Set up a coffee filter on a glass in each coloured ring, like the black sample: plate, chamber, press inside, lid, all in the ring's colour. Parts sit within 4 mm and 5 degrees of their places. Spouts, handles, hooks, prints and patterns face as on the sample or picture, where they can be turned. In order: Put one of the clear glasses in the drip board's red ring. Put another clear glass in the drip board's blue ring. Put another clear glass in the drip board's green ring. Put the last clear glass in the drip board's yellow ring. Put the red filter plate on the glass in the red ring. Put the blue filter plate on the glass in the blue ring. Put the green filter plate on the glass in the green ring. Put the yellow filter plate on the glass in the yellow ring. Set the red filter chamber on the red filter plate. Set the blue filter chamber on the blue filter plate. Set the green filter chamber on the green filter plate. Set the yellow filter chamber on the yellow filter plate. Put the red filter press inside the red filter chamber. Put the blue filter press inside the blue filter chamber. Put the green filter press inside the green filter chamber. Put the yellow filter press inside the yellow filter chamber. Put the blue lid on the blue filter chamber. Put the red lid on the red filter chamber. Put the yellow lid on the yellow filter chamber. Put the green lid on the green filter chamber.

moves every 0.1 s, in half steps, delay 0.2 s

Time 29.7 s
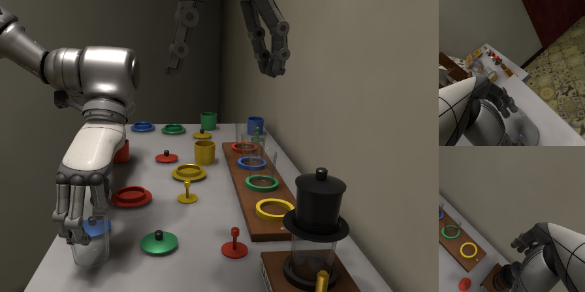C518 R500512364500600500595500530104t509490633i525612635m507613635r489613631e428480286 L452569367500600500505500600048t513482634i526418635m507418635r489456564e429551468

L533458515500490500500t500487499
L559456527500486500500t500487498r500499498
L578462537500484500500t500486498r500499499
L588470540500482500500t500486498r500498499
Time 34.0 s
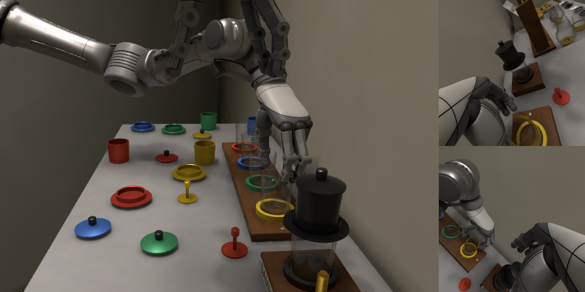C518 R500512364500600500595500530104t509490633i525612635m507613635r489613631e428480286 L523555398500600500453500588064t512490634i526410635m508410635r489454563e443526472

L393500529
L389514527500502502500r500502504
L387524525
L389532525
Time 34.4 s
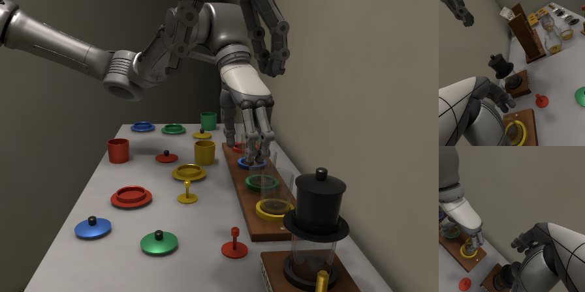C518 R499511364500600500595500530104t509490633i525612635m507613635r489613631e428480286 L506552403501600500453501588073t511494634i526405635m507405635r489456569e437534483

L391538525
L393542525
L395546525
L401550524e432550535
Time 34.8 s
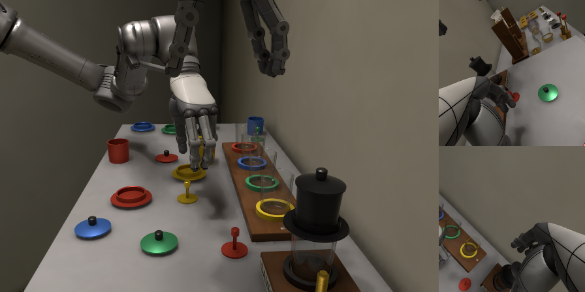C518 R500511364500600500595500530104t509490633i525612635m507613635r489613631e428480286 L483558408501600500453501588073t511494634i526405635m507405635r489457571e426545496

L407554522
L425552517
L450542510
L474526505
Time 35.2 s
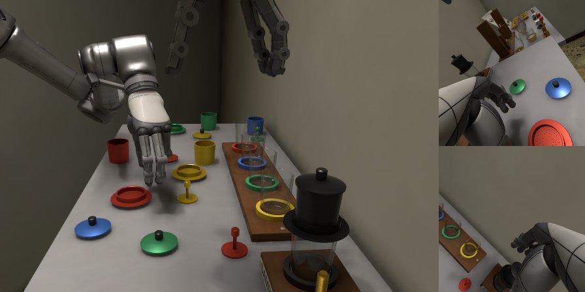C518 R499511364500600500595500530104t509490633i525612635m507613635r489613631e428480286 L462568413501600500453501588073t511494634i526405635m507405635r489457571e411555504

L490512500502502500500
hold
L500498500500500500500
hold
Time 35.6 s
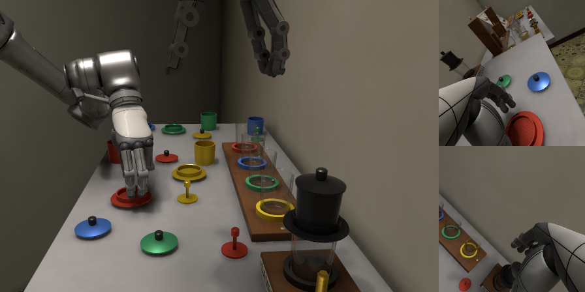C518 R500512364500600500595500530104t509490633i525612635m507613635r489613631e428480286 L455575414500600500454500589073t511494634i526405635m507405635r489457571e404559506

L498504500t500497500i500504500m500503500
L498512500t501496500i500505500m500505500
L498518500t501496500i500505500m500505500
L498518500t501496500i500505500m500505500
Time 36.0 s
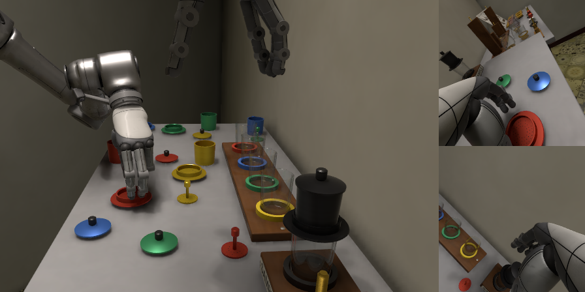C518 R500511364500600500595500530104t509490633i525612635m507613635r489613631e428480286 L455576414500600500454500589070t511493634i526407635m507406635r489457571e404560506

L498514500t501496500i500505500m500505500
L498510500t501496500i500505500m500505500
Lt501496500i500505500m500505500
Lt500501500i500505500m500505500
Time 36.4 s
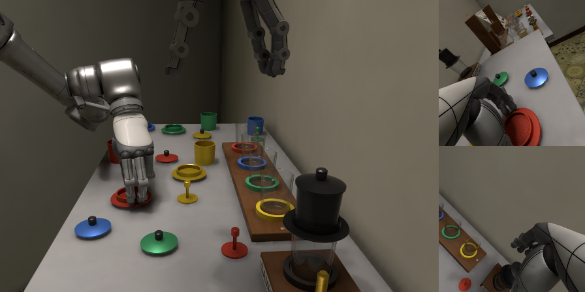C518 R500511364500600500595500530104t509490633i525612635m507613635r489613631e428480286 L455579414500600500454500589058t512488634i526414635m507413635r489457571e402561506

Li500505500m500505500
Lt500496500i499501500m500501500
Lt501489500i499501500m500501500r500499498
Lt501483498i499503499m500503499r500500497
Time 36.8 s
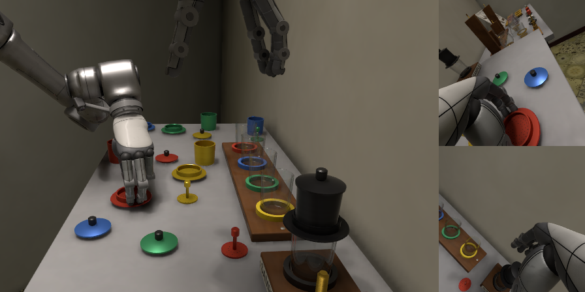C518 R500512364500600500595500530104t509490633i525612635m507613635r489613631e428480286 L455579414500600500454500589055t512489634i526418635m507417635r489457571e402561506

Lt501484498i500505499m500504499r500500497
Lt501485498i500507499m500507498r500500497
Lt501486499i499508500r500500497
L498500500t501486499r500500497
